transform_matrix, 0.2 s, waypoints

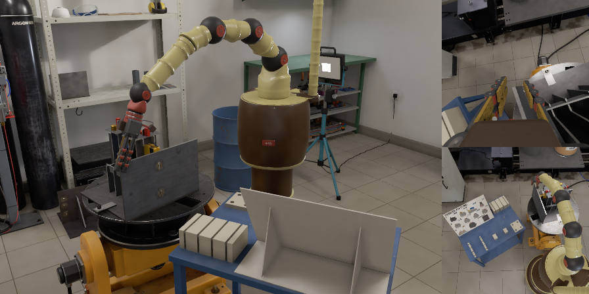R 767 -491 856, 36 -23 -91, -74 -66 -13, 40. Base. Camera 2057 206 1439, -91 -22 -34, -23 97 -1
matrix: 0.567 -0.742 0.358 0.767 -0.718 -0.658 -0.226 -0.491 0.403 -0.129 -0.906 0.856; gripper: 0.040
base: 0.000 0.000 0.000

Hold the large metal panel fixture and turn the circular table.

matrix: 0.559 -0.747 0.360 0.764 -0.726 -0.651 -0.222 -0.490 0.400 -0.137 -0.906 0.862
